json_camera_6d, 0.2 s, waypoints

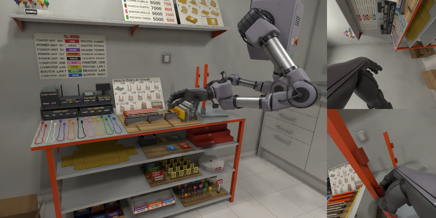R 327 -153 1662, -83 56 3, -15 -26 95, 13, tips 15 31 124, 22 60 125, 5 60 125, -12 43 55, -28 40 51. L 78 7 939, -58 67 -47, 80 38 -46, 96, tips 15 12 123, 26 -105 124, 5 -106 125, -16 -106 122, -40 -102 103. Base. Camera 555, 2 -96 -29
{"right": {"position": [0.327, -0.153, 1.662], "rotation": [-0.544, -0.784, -0.299, -0.149, -0.260, 0.954], "gripper": 0.013, "thumb": [0.015, 0.031, 0.124], "index": [0.022, 0.060, 0.125], "middle": [0.005, 0.060, 0.125], "ring": [-0.012, 0.043, 0.055], "little": [-0.028, 0.040, 0.051]}, "left": {"position": [0.078, 0.007, 0.939], "rotation": [0.125, 0.641, 0.757, 0.805, 0.381, -0.455], "gripper": 0.096, "thumb": [0.015, 0.012, 0.123], "index": [0.026, -0.105, 0.124], "middle": [0.005, -0.106, 0.125], "ring": [-0.016, -0.106, 0.122], "little": [-0.040, -0.102, 0.103]}, "base": [0.000, 0.000, 0.000]}

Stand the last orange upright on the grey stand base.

{"right": {"position": [0.327, -0.144, 1.665], "rotation": [-0.544, -0.784, -0.299, -0.149, -0.260, 0.954], "gripper": 0.000, "thumb": [0.021, 0.072, 0.102], "index": [0.020, 0.037, 0.115], "middle": [0.005, 0.038, 0.112], "ring": [-0.012, 0.042, 0.056], "little": [-0.027, 0.040, 0.051]}, "left": {"position": [0.078, 0.007, 0.939], "rotation": [0.124, 0.641, 0.757, 0.804, 0.382, -0.455], "gripper": 0.096, "thumb": [0.015, 0.012, 0.123], "index": [0.026, -0.105, 0.124], "middle": [0.005, -0.106, 0.125], "ring": [-0.016, -0.106, 0.122], "little": [-0.040, -0.102, 0.103]}, "base": [0.000, 0.000, 0.000]}
